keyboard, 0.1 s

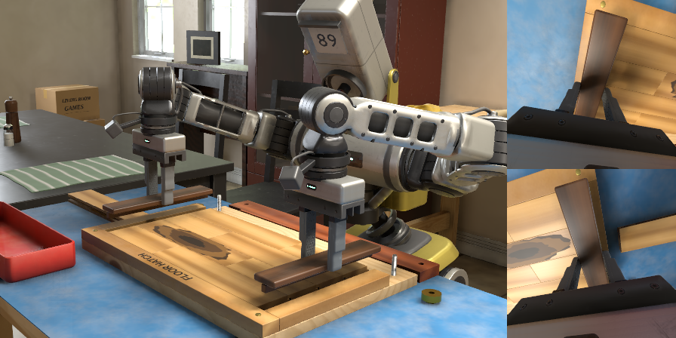R -173 345 1217, 0 100 0, -65 0 76, 41. L 99 344 901, 0 100 0, -65 0 76, 41. Base. Camera 1287, 0 23 97, 100 -1 0

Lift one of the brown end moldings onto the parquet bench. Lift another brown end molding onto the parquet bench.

R> a1 w16 e3 x10 L> d6 s7 x10
